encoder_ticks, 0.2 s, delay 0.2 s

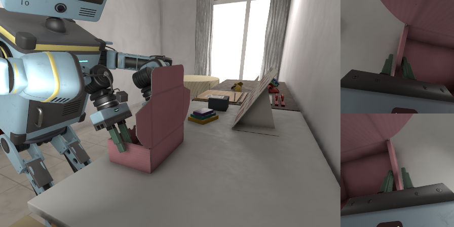R joints 119 34 -99 116 61 -80 87, 515 -116 72, 42 0 -91, 0 -100 0, 24. L joints 110 35 -93 115 55 -84 82, 522 126 55, 42 3 -91, 0 -100 -4, 24. Torso joints 383. Base. Camera 865 -516 331, -43 86 -30, 90 44 0
3399,2433,917,3373,2740,1143,3039,24,3304,2442,990,3355,2677,1088,2985,24,383,0,0,2048

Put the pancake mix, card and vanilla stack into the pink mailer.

3454,2497,955,3396,2849,1159,2869,27,3353,2505,1065,3367,2831,1017,2993,70,385,0,0,2048
